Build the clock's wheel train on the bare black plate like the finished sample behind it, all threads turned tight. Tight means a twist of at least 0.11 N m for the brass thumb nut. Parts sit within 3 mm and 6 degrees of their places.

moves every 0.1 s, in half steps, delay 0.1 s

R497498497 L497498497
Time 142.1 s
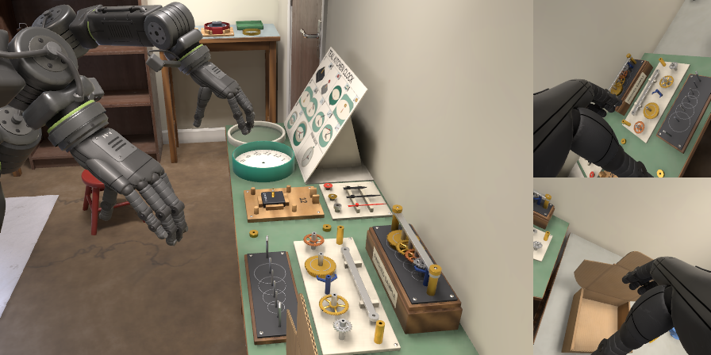C529 R462581376500600501595500468081t513490603i518589604m503590605r489590602l476588586e391524325 L477593473500600500405500532081t513510603i518411604m503410605r489410602l476412586e392560520

B500502500
B501508500
R497500500 B503515500
B504523500
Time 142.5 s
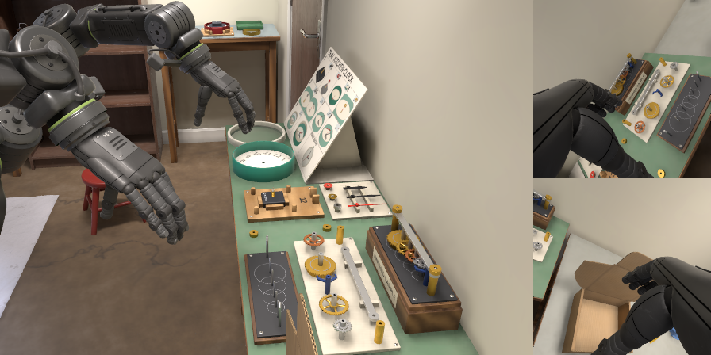C529 R462581377500600501595500468081t513490603i518589604m503590605r489590602l476588586e391524326 L477592474500600500405500532081t513510603i518411604m503410605r489410602l476412586e392560521

L502502507 B506531500
B507538500
B508544500
B508550500
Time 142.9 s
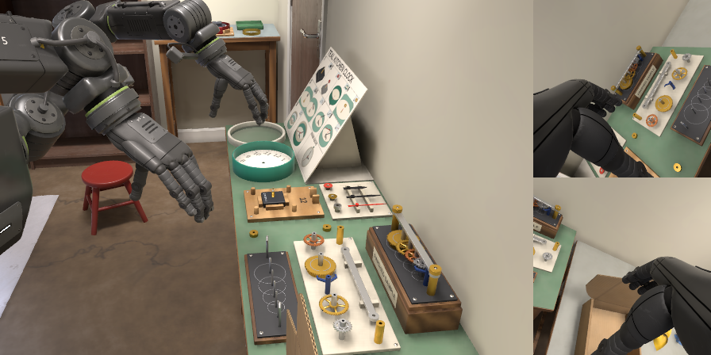C529 R469581389500600501595500468081t513490603i518589604m503590605r489590602l476588586e398524337 L485593487500600500405500532081t513510603i518411604m503410605r489410602l476412586e399561532

B509555500
B510558500
B511560501
B511562501
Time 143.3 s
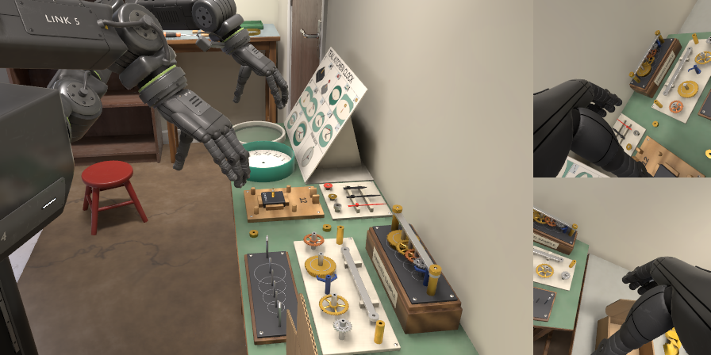C529 R479581408500600500595500468081t513490603i518589604m503590605r489590602l476588586e408524357 L494592505500600500405500532081t513510603i518411604m503410605r489410602l476412586e409560552

B511564500
B511564500
B511563500
B510560500
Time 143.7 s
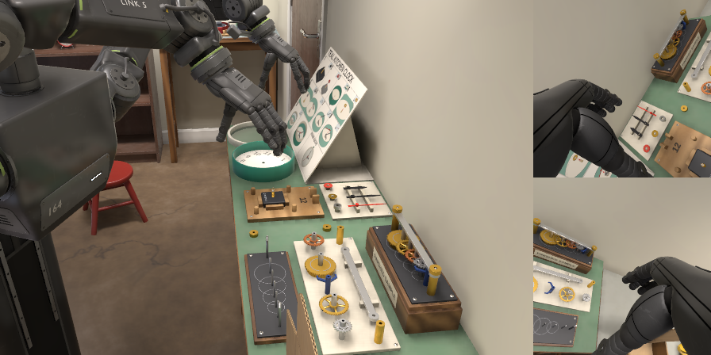C529 R494581435500600500595500468081t513490603i518589604m503590605r489590602l476588586e421524381 L509593533500600500405500532081t513510603i518411604m503410605r489410602l476412586e422560576

B510557500
B509553500
B508548500
B507542500
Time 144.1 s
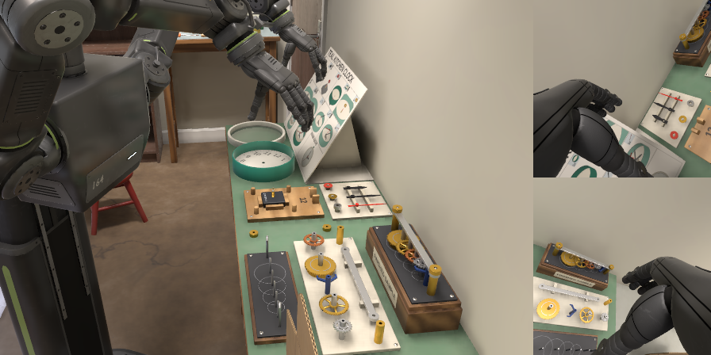C529 R505581456500600500595500468081t513490603i518589604m503590605r489590602l476588586e433524402 L520593554500600500405500532081t513510603i518411604m503410605r489410602l476412586e434560597

B507536500
B506529500
B504522500
B502514500
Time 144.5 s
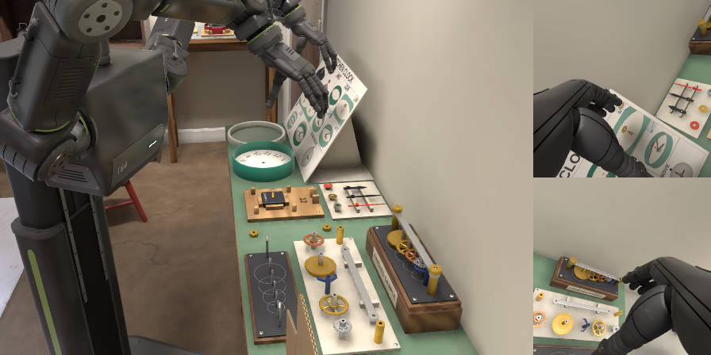C529 R512581469500600500595500468081t513490603i518589604m503590605r489590602l476588586e441524416 L527593567500600500405500532081t513510603i518411604m503410605r489410602l476412586e441560611

hold
hold
hold
hold
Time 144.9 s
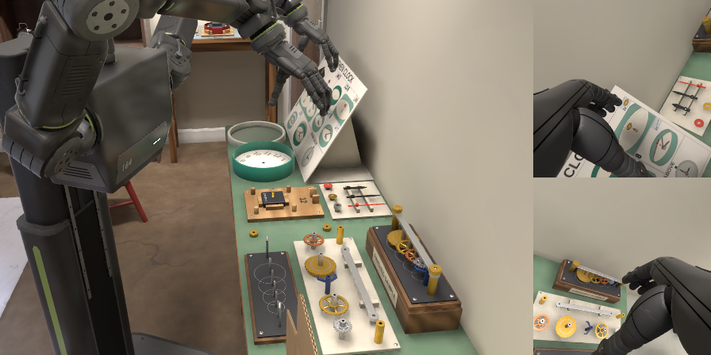C529 R513581470500600500595500468081t513490603i518589604m503590605r489590602l476588586e442524419 L528592568500600500405500532081t513510603i518411604m503410605r489410602l476412586e443560615

hold
hold
hold
hold
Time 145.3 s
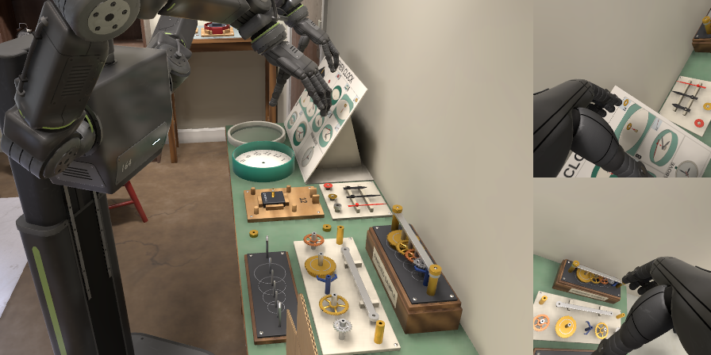C529 R513581471500600500595500468081t513490603i518589604m503590605r489590602l476588586e443524420 L528593569500600500405500532081t513510603i518411604m503410605r489410602l476412586e443561614

hold
hold
hold
hold
